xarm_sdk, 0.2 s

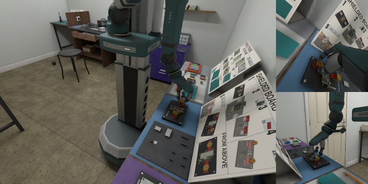R 144 436 49, 1 1 -100, 22 98 1, 5, tips 5 34 125, 25 61 126, 7 45 69. Base. Camera 742 462 483, -73 -35 -58, -46 89 4
arm.set_servo_cartesian([143.8, 435.7, 49.4, 179.3, 0.2, 167.4])
arm.set_gripper_position(40)
arm.move_thumb(4.7, 33.6, 124.6)
arm.move_index(24.8, 61.1, 125.5)
arm.move_middle(6.7, 45.3, 69.3)
base.move(0.0, 0.0, 0.0)

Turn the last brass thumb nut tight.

arm.set_servo_cartesian([144.1, 435.3, 49.4, 179.3, 0.1, 167.5])
arm.set_gripper_position(0)
arm.move_thumb(15.9, 41.1, 121.6)
arm.move_index(18.3, 53.7, 122.5)
arm.move_middle(6.7, 45.2, 68.9)
